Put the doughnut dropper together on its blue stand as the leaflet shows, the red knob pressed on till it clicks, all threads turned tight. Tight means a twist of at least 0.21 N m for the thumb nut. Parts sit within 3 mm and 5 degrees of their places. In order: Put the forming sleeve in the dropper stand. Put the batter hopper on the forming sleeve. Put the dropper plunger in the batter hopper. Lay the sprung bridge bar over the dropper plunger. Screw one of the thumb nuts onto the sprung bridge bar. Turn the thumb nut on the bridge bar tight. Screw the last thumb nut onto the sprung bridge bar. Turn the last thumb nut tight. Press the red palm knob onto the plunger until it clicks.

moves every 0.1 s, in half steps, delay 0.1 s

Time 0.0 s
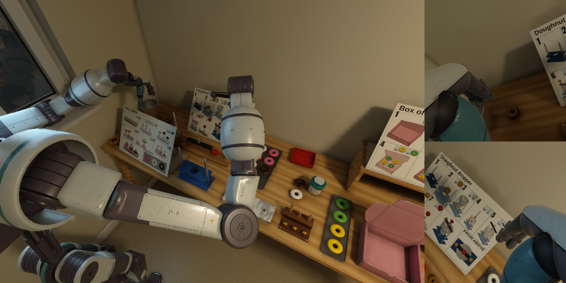C545 R521649441500600500522500598119t521486652i530630654m506630655e510652318 L401659500500600500477500403119t521513652i530370654m506370654e288648459

hold
E491502
E469509
E436518
E403528
E375536
E358541
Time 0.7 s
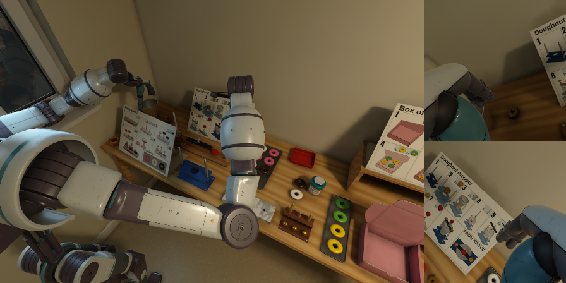C545 R521649441500600500522500598119t521486652i530630654m506630655e510652318 L401659500500600500477500403119t521513652i530370654m506370654e288648459

E354542
E363539
E385532
E418523
hold
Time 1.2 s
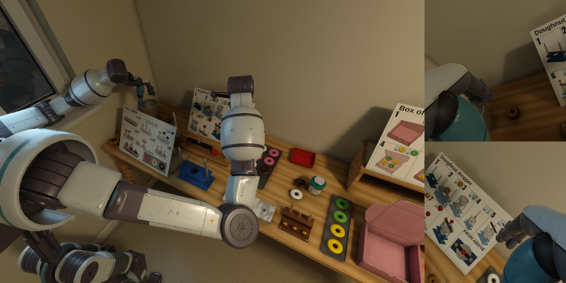C545 R521649441500600500522500598119t521486652i530630654m506630655e510652318 L401659500500600500477500403119t521513652i530370654m506370654e288648459

hold
hold
hold
hold
hold
hold
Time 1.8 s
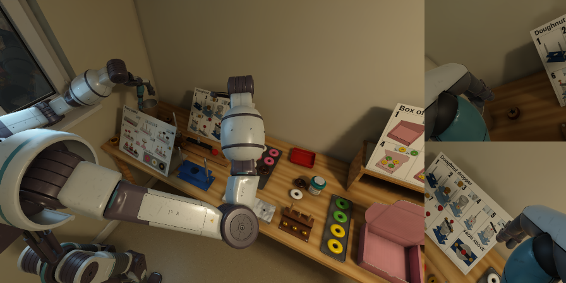C545 R521649441500600500522500598119t521486652i530630654m506630655e510652318 L401659500500600500477500403119t521513652i530370654m506370654e288648459

E503500
E519498
E545494
E576490
E606487
E632484
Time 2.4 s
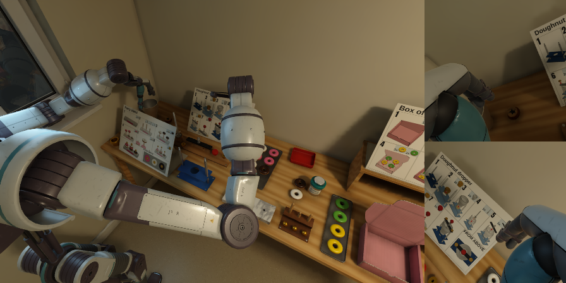C545 R521649441500600500522500598119t521486652i530630654m506630655e510652318 L401659500500600500477500403119t521513652i530370654m506370654e288648459

E651481
E662480
E665479
E659480
E645482
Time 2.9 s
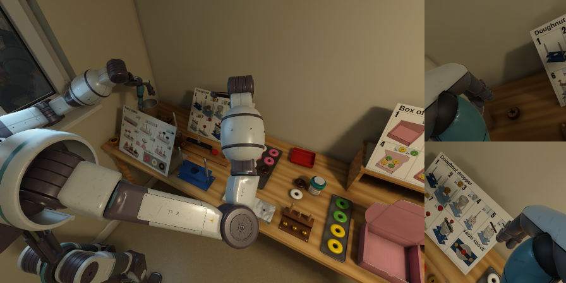C545 R521649441500600500522500598119t521486652i530630654m506630655e510652318 L401659500500600500477500403119t521513652i530370654m506370654e288648459

E623485
E595488
E562492
hold
hold
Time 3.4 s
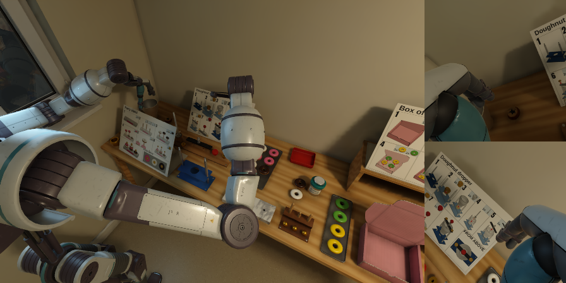C545 R521649441500600500522500598119t521486652i530630654m506630655e510652318 L401659500500600500477500403119t521513652i530370654m506370654e288648459

hold
hold
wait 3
L498500500
L494500502 B500499499
L492500504 B500498498
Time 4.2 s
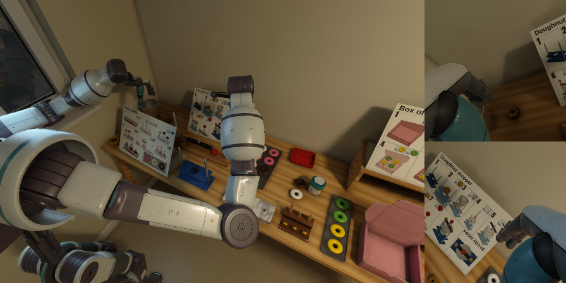C545 R521649441500600500522500598119t521486652i530630654m506630655e510652318 L401659500500600500476500403119t521513652i530370654m506370654e288649459

L488500505500498500500 B499497497
L484500505 B499496496
L480500507500498500500 B499495495
L476498507500498500500 B499494494
L471500511500498500500 B499493493
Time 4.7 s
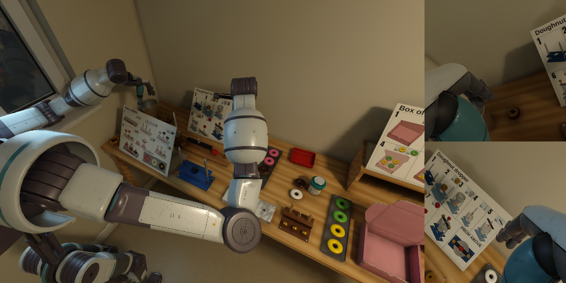C545 R525649437500600500524500597119t521486652i530630654m506630655e512652314 L401659500500600500476500403119t521513652i530370654m506370654e288649458

L467502511500496500500 B499492493
L465502513 B499491492
L462500513500496500500 B499491491
L456498515500496500500 B499490489
L454500515500496500500e460494497 B498489489
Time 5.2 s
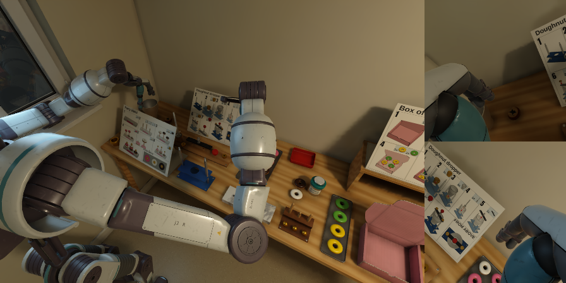C545 R534649429500600500527500596119t521486652i530630654m506630655e515652308 L401659500500600500476500403119t521513652i530370654m506370654e288650457

L450500517500494502500e456492495 B498488488
L448500518500494502500e456494494 B498487488
L444498518500494500500 B498486487
L442502519500494500500 B498486486
L438500521500494500500 B498486486
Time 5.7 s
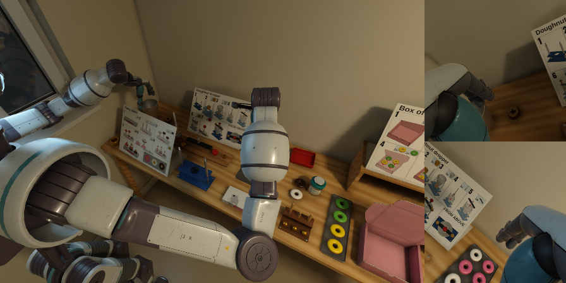C545 R545649417500600500532500595119t521486652i530630654m506630655e520652297 L401659500500600501477501403119t521513652i530370654m506370654e288649456

L437500522500494500500 B498485485
L433500523498494500500 B497484485
L433498522500494500500 B497484484
L433498521500494502500e441488488 B497484484
L429500522500494502500e441486487 B498483483
